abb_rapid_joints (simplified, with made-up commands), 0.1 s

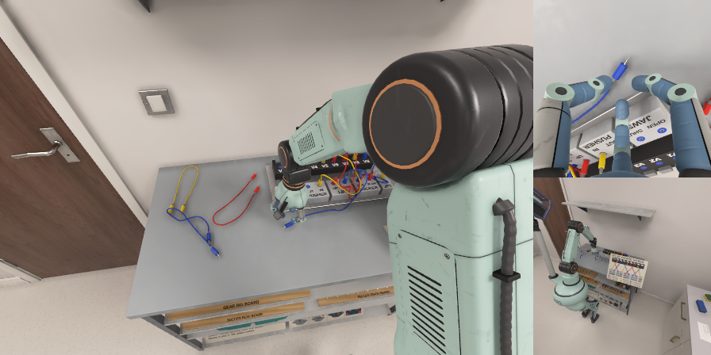R joints -11 24 109 -3 39 -13, 442 89 920, 0 0 -100, 90 44 0, 27, tips 0 -22 146, 18 11 146, -19 11 146. Torso joints 274. Base. Camera 52 202 1523, 67 -7 -74, -10 -99 0
MoveAbsJ [-11.1,24.0,109.4,-2.7,38.6,-12.9], v10, fine, tool0;
g_MoveTo 26.9;
Set_thumb [0.0,-21.5,146.4];
Set_index [18.4,10.9,146.1];
Set_middle [-18.6,10.8,146.0];
Set_torso [273.7];
Set_base [0.0,0.0,0.0];

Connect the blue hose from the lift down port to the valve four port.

MoveAbsJ [-11.2,25.0,109.9,-2.7,37.1,-10.3], v150, fine, tool0;
g_MoveTo 28.1;
Set_thumb [0.0,-21.8,146.4];
Set_index [18.7,11.2,146.3];
Set_middle [-18.9,10.6,146.0];
Set_base [0.0,0.1,0.0];
